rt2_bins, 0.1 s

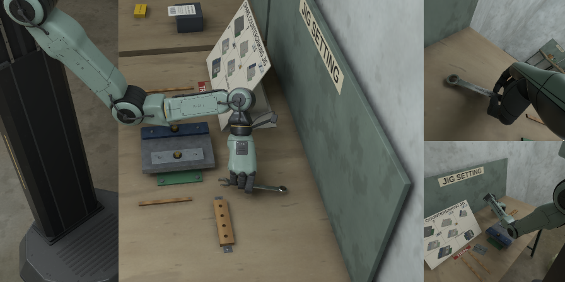R 641 249 34, 4 -3 -100, 67 -74 5, 3, tips 22 41 129, 25 71 130, 8 54 77, -14 52 69. Base. Camera 1287 -552 1223, -50 51 -70, 71 70 0

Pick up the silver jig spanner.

0 126 114 129 127 128 115 255 128 128 128 128 128 128 128 128 128 128 128 128 128 128 128
